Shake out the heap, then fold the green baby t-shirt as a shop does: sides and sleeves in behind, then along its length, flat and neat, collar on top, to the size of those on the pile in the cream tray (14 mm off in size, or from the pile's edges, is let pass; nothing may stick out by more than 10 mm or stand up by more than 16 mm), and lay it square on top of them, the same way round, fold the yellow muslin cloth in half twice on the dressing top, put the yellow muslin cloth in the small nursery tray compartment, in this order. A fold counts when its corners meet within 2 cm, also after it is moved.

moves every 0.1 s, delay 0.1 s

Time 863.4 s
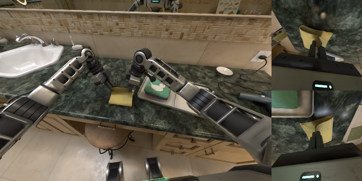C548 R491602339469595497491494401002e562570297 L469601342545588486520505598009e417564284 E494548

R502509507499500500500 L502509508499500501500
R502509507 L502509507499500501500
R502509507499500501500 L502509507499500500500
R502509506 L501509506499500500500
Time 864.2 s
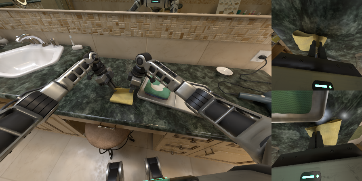C548 R493609344469595494491491401002e560570297 L470609348544588484520508598009e425562288 E494548

hold
hold
hold
R500501501 L500501501
R500502502499500500500 L500502501
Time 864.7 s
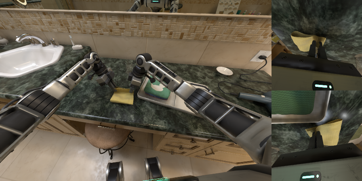C548 R493609345468595494491491401002e560570298 L470609348544588483520509598009e425562288 E494548

R500503502498500500500 L500502501
R501503502 L500503501
R500503503499500500500 L500503501499500500500
R500503503498500500500 L500503501
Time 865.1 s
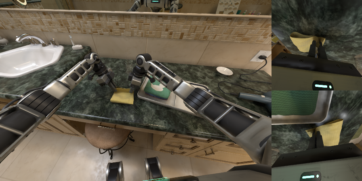C548 R493610346468595492491489401002e559570298 L470610348544588483520509598009e426562289 E494548

R500503503 L500503501
R501504503498501500500 L500503501
R501504502 L500502501
R501504501499500500500 L500501502499500500500
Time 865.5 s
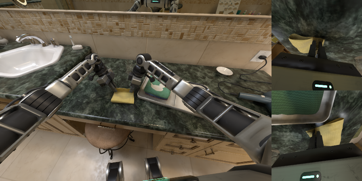C548 R493611347468594490491486401002e557569299 L470611349545588482520510597009e427562289 E494548

R501504501 L499501501
hold
L500501500
hold
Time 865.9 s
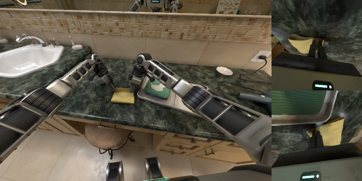C548 R493611347468594489491485401003e557569299 L470612349545588481520510597009e427561289 E494548

R501504500500500500510 L500500501500500500497
R501504501500500500504 L500500501
R501503501 L500500502500500500503
R500498501500500500505
